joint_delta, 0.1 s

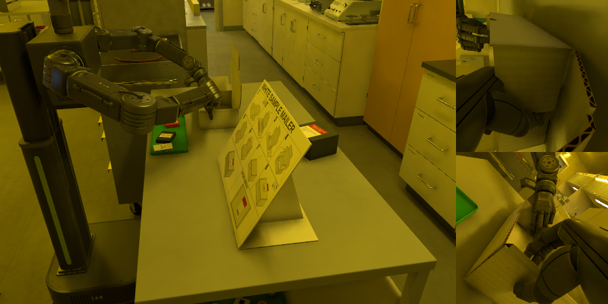R joints 73 45 -84 93 123 -42 -63, 528 -60 62, 11 34 -93, 5 94 35, 25, tips 12 15 104, 20 53 105, 5 53 104, -9 34 53, -18 33 47. L joints 78 54 -98 97 111 -21 -90, 579 149 26, 65 -13 -75, 13 99 -6, 0, tips 13 -35 104, 20 -44 106, 4 -44 105, -9 -36 47, -18 -35 43. Torso joints 695. Base. Camera 404 -1365 621, 12 86 -49, 99 -15 -2

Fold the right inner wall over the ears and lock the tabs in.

R467500520486535502445483t501507500i499495499m500496500r500500500l501500500 L495498503496505497491500t507463475i492525484m500514492r500501500l500500500 T499 B500500500
